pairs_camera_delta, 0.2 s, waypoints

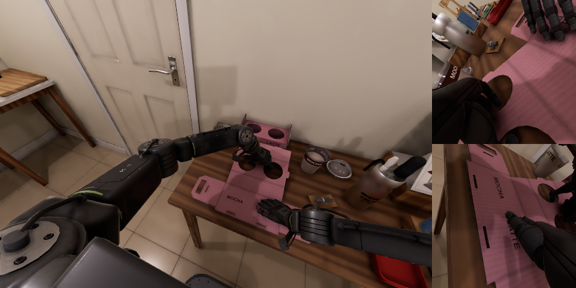R 198 277 559, 5 79 61, -34 -56 75, 25, tips 47 87 62, 23 120 81, 4 129 85, -14 121 82, -34 104 70. L 188 99 706, 7 56 83, -92 -27 27, 28, tips 13 -11 91, 13 -67 92, 5 -36 62, -8 -34 55, -18 -33 50. Base. Head 22 45. Camera 598, 0 -70 -71

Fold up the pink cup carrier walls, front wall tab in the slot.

R: position x=+1 y=+4 z=+1 rotation rx=-1.9 ry=+0.4 rz=+0.4 grip=-15 thumb thumb_x=-1 thumb_y=-1 thumb_z=+0 index index_x=+0 index_y=+0 index_z=+0 middle middle_x=-1 middle_y=-11 middle_z=+11 ring ring_x=+0 ring_y=+0 ring_z=+1 little little_x=+0 little_y=+0 little_z=+0 | L: position x=+0 y=+1 z=+4 rotation rx=+0.7 ry=+0.1 rz=-0.1 grip=+1 thumb thumb_x=+0 thumb_y=+1 thumb_z=+0 index index_x=+1 index_y=+0 index_z=+0 middle middle_x=+0 middle_y=+0 middle_z=-1 ring ring_x=+0 ring_y=+0 ring_z=+0 little little_x=+0 little_y=+0 little_z=+0 | base forward=+0 left=+1 turn_left=+0.0
